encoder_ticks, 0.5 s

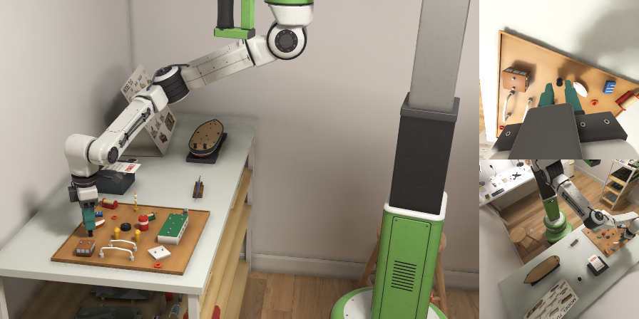R joints -15 67 -101 69 72 -72 45, 755 429 891, 0 0 -100, 69 -72 0, 24. Torso joints 576. Base. Camera -148 1606 1692, 33 -86 -39, -93 -37 2
1882,2816,894,2836,2868,1227,2562,24,576,0,0,2048

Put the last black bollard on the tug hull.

1865,2793,893,2793,2860,1249,2542,21,576,0,0,2048
